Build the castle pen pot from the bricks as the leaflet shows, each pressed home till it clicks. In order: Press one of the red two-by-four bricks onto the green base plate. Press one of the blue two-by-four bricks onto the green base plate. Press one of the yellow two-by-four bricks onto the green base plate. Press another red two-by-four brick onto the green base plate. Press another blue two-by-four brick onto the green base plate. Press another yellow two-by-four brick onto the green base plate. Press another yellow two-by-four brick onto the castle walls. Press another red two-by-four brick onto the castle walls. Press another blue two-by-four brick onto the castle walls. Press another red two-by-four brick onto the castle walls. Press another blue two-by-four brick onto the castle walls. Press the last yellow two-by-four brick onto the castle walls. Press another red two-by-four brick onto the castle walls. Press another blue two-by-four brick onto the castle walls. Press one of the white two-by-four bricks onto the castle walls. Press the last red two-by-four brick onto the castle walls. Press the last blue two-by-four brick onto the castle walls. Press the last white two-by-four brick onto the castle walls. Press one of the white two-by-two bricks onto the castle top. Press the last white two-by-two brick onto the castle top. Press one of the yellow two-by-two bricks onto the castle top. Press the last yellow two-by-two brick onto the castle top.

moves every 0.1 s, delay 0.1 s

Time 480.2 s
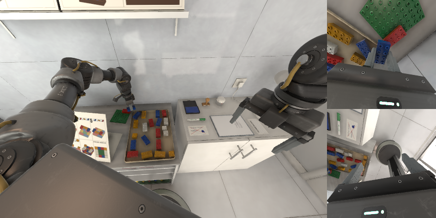C546 R566573292500600500561500421110e617490257 L431658397500600500458500591030e412556348

L451500509501531500500e483505494
L456500507500528500500e489507494
L461499506500524501500e494506497
L475501505501516501500
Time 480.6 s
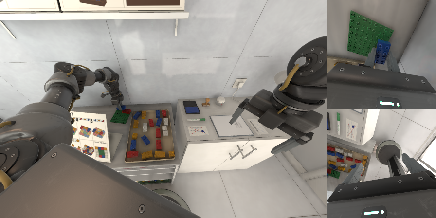C546 R566574292500600500561500421110e617490257 L411659400500600500500500600030e405560345

L488503503500508500500
L495506501500504500500
L500507500
L500505500
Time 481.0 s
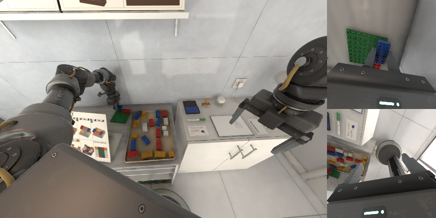C546 R566574292500600500561500421110e617491257 L406661401500600500512500599030e405562345

L500502500
hold
hold
L501500500
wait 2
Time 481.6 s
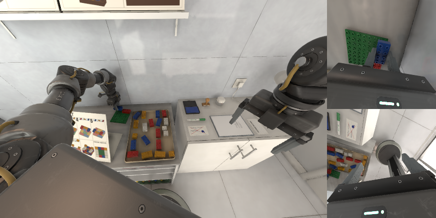C546 R566574292500600500561500421110e617491257 L406662401500600500512500599030e406563345

hold
L500503499
L499506499
L500510499
L501513499
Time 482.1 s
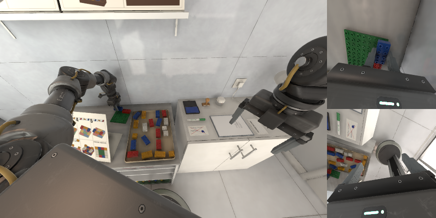C546 R566574292500600500561500421110e617491257 L406664401500600500512500599030e406564345

L501511500
L500508500
L500505500
hold
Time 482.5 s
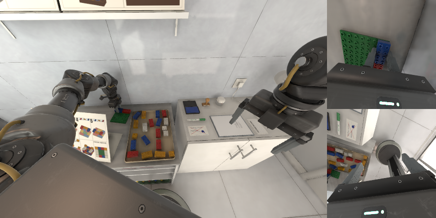C546 R566574292500600500561500421110e617491257 L406668401500600500512500599030e408567345

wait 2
L500500500
L500499500
L500500499
L500501499
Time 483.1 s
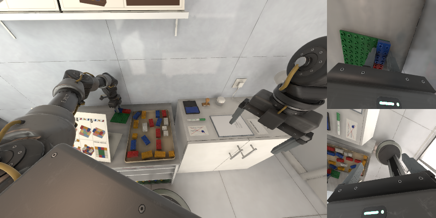C546 R566574292500600500561500421110e617491257 L406668401500600500512500599030e408567345

L500502499
hold
hold
L499508500
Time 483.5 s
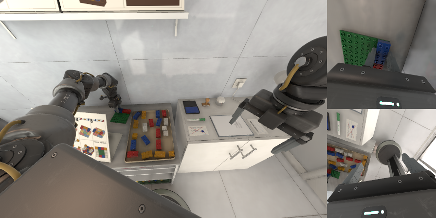C546 R566574292500600500561500421110e617491257 L406668401500600500512500599030e408568346

L499513500
L499515500
hold
L499508500
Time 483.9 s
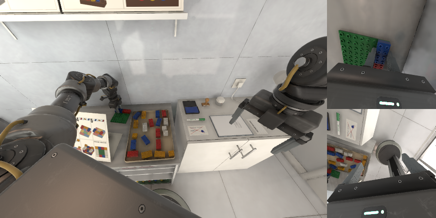C546 R566574292500600500561500421110e616491258 L405669402500600501512499599030e408569347

L499502500
L499501500
hold
hold
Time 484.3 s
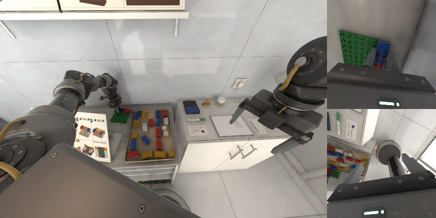C546 R566574292500600500561500421110e617491257 L406669401500600500512500599030e408568345

hold
hold
L500501499500500500512
hold
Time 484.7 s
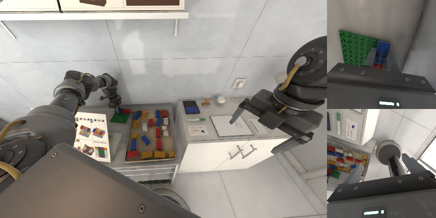C546 R566574292500600500561500421110e617491257 L406669401500600501512499599030e408568345

hold
hold
L501497501
L501491500
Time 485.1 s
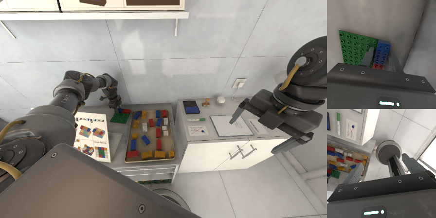C546 R566574292500600500561500421110e617491257 L406669400500600500512500599042e408568345

L500485500
L499481500
L501481499500501500500
L506487495499505500500
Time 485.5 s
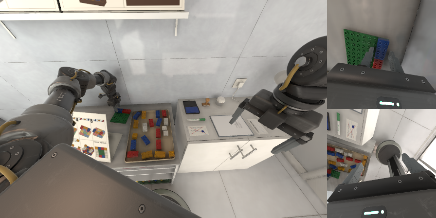C546 R566574292500600500561500421110e617491257 L406662401500600501512499599042e406564345

L513492489499512500500
L523496481500522500500
L531499474500530500500
L535500470500534500500
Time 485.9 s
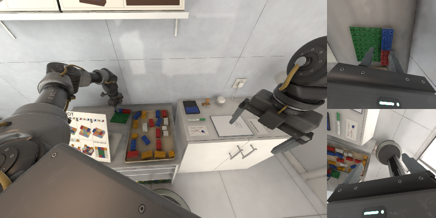C546 R566574292500600500561500421110e617491257 L413659395500600500536500593042e401559343

L537500469500536500500
L536500470500535500500
L537500470500536500500
L537500469499536500500
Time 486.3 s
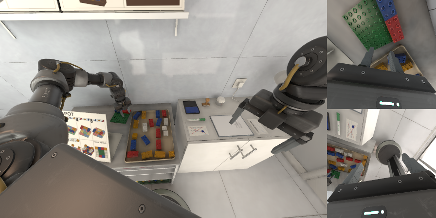C546 R566574292500600500561500421110e617491257 L429659382499600501578500562042e398555342

L535501470499534500500
L531502474499530499500e506507502
L525504479500524499500
L515506487500515500500
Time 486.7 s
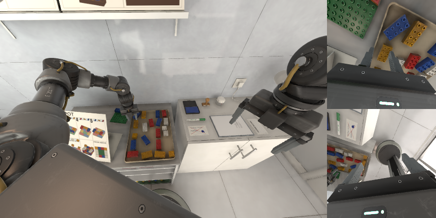C546 R566574292500600500561500421110e617490257 L444660370500600500598500518042e401555344

L508506494500507500500
L503505497
L500503499
hold
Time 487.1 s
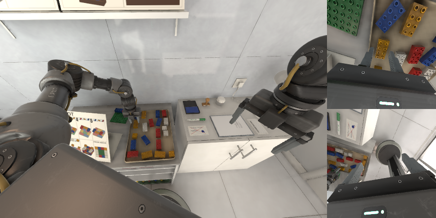C546 R566574292500600500561500421110e617490257 L447662367500600500600500508042e403557344

hold
hold
L501503499
L501507499
L501511499
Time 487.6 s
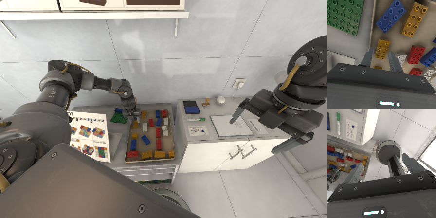C546 R566574292500600500561500421110e617490257 L447663367500600500600500508042e403557344

L500513500
L500511500
L500508500
hold
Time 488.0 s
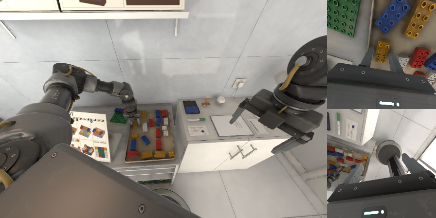C546 R566574292500600500561500421110e617490257 L447668367500600500600500508042e404560345

hold
hold
L500500500500500500477
hold
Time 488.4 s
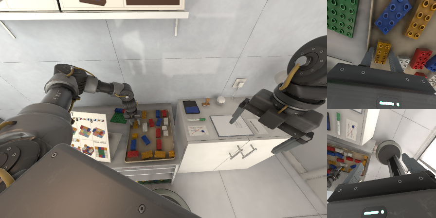C546 R566574292500600500561500421110e617490257 L447669367500600500600500508042e405561345

hold
hold
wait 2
L500493500
L500485500
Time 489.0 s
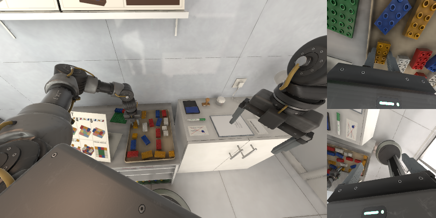C546 R566574292500600500561500421110e617490257 L447669367500600500600500508030e405561345

L500480499
L499478500
L494483503
L487489507500502500500
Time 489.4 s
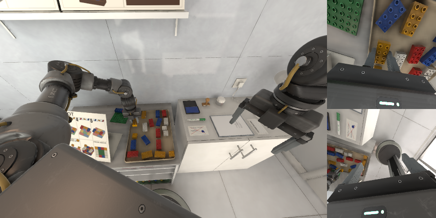C546 R566574292500600500561500421110e617490257 L447661367500600500600500508030e402557344

L472496514499504500500
L458499521500505500500e481496491
L450500524500506500500e481496491
L448500525500507500500
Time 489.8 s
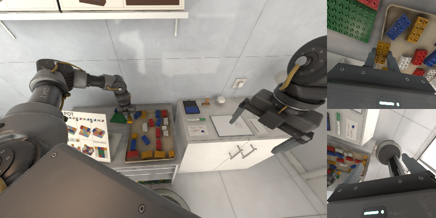C546 R566574292500600500561500421110e617491257 L436659373500600500600500503030e396555341

L449500525501507500500e484505492
L449500525501506500500
L454500522500505501500
L461500519500505501500
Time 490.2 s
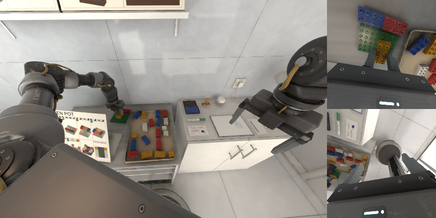C546 R566574292500600500561500421110e617491257 L413659383501600500600499494030e390555337

L475501513501504501500e500507501
L487502507501502500500e499507500
L495505502e501505501
L499507501500500500500e503505501
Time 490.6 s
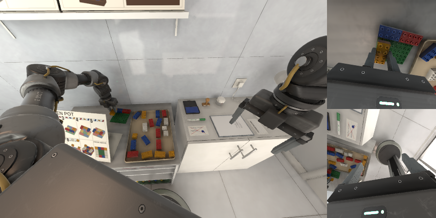C546 R566574292500600500561500421110e617491257 L401659389500600500599500488030e390558337

L501506500
L501503500
hold
hold
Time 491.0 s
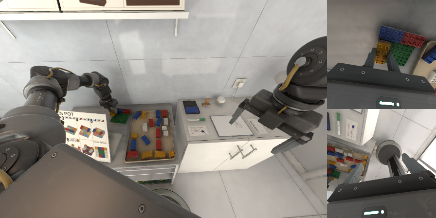C546 R566574292500600500561500421110e617491257 L400662389500600500599500488030e391559337

L500503499
L500507498
L500511499
L500513501
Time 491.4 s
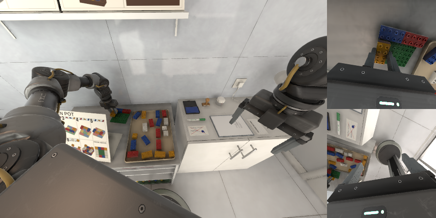C546 R566574292500600500561500421110e617491257 L400664389500600500599500488030e391560338

L500511501
L500508500
L501504500
L501502500
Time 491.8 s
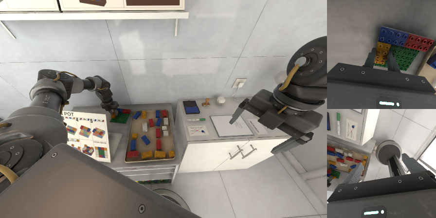C546 R566574292500600500561500421110e617491257 L400668389500600500599500488030e393563338

hold
hold
L500508500
L500513500
L500515500
